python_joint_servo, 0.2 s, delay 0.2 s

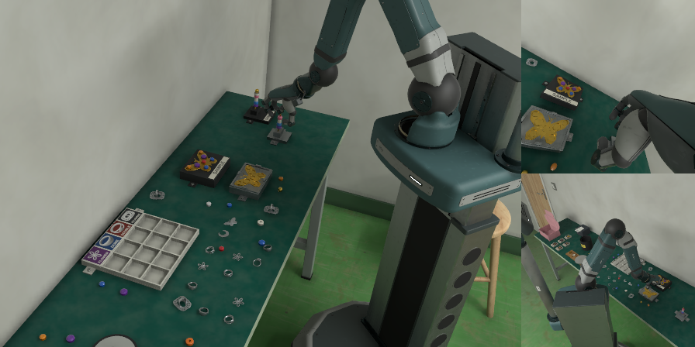R joints 69 30 139 -29 0, 229 -396 193, 2 -5 -100, 36 -93 5, 23, tips 16 20 107, 16 73 108, 7 43 74. Torso joints 777. Base. Camera 964 847 1083, -39 -70 -60, -89 45 6
arm.servo_j([1.203, 0.520, 2.429, -0.507, 0.001])
arm.gripper.move(0.023)
arm.move_thumb(0.016, 0.020, 0.107)
arm.move_index(0.016, 0.073, 0.108)
arm.move_middle(0.007, 0.043, 0.074)
torso.move(0.777)
base.move(0.000, 0.000, 0.000)

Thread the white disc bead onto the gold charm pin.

arm.servo_j([1.158, 0.544, 2.456, -0.558, 0.004])
arm.move_thumb(0.016, 0.020, 0.106)
base.move(0.000, 0.000, 0.001)
